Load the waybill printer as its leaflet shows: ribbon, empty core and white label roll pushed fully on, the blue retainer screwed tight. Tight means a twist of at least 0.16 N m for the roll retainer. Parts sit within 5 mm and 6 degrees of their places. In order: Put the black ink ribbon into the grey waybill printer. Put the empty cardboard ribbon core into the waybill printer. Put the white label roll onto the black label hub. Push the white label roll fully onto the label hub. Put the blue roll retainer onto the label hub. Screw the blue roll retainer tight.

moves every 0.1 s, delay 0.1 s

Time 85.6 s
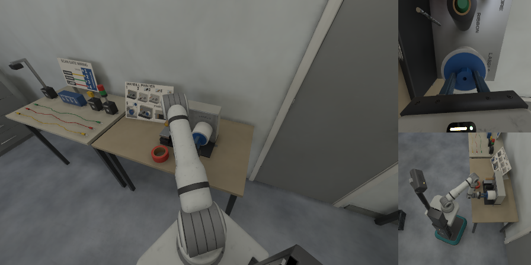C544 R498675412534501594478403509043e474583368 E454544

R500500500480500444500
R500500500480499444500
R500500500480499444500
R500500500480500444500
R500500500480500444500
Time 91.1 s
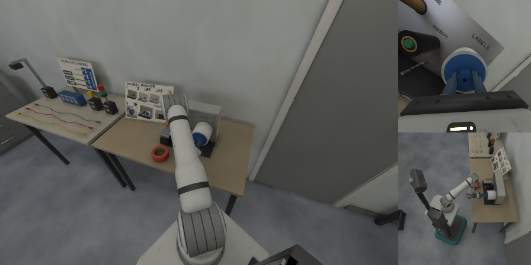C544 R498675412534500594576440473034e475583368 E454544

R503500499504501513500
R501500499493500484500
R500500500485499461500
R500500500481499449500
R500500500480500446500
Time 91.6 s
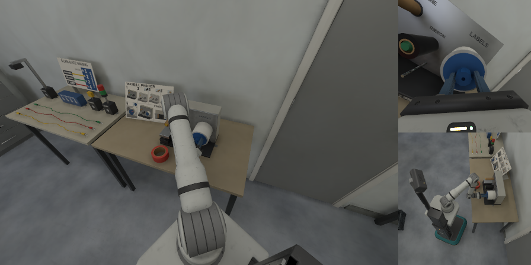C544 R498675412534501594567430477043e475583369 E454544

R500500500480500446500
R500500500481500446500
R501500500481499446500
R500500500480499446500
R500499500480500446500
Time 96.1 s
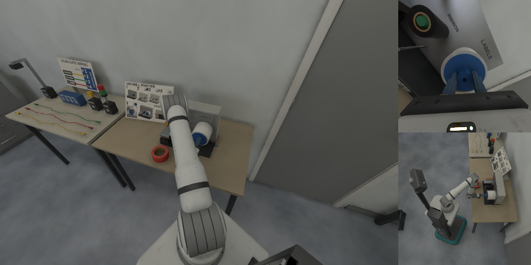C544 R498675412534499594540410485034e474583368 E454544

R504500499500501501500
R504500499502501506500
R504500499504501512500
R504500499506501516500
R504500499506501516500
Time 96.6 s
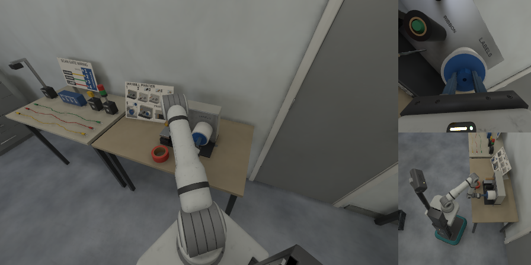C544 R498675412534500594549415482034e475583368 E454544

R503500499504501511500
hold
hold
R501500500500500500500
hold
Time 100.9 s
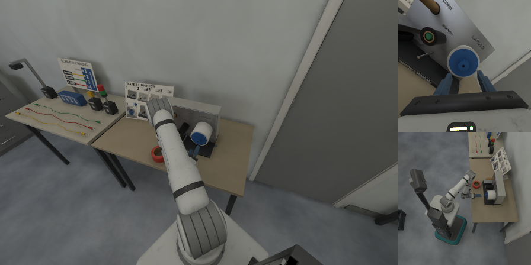C544 R492675394535500594560423478060e460586365 E454544

done
